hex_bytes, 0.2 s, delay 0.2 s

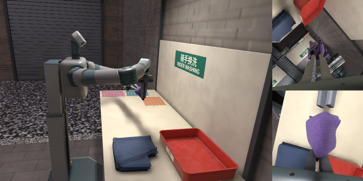R 73 467 1388, 0 100 0, 93 0 36, 9. L 25 440 1510, 37 0 -93, 77 -56 30, 13. Base. Camera 775, 1 29 96, 100 -4 0

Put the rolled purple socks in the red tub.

7FE804803800800800F27804802803800800800E6780C789800
